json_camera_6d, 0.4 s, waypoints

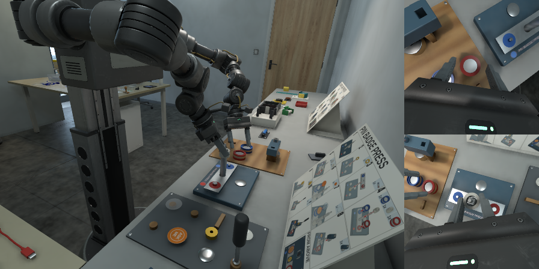R 76 53 728, 54 76 35, 5 39 -92, 34. L 165 45 921, 13 98 -12, -95 9 -30, 69. Base. Camera 451, 3 -92 -38
{"right": {"position": [0.076, 0.053, 0.728], "rotation": [0.838, -0.519, -0.170, 0.052, 0.386, -0.921], "gripper": 0.034}, "left": {"position": [0.165, 0.045, 0.921], "rotation": [0.285, -0.149, -0.947, -0.949, 0.091, -0.300], "gripper": 0.069}, "base": [0.000, 0.000, 0.000]}

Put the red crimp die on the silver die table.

{"right": {"position": [0.075, 0.061, 0.732], "rotation": [0.837, -0.520, -0.171, 0.052, 0.386, -0.921], "gripper": 0.028}, "left": {"position": [0.165, 0.044, 0.921], "rotation": [0.285, -0.150, -0.947, -0.949, 0.091, -0.300], "gripper": 0.069}, "base": [0.000, 0.000, 0.000]}
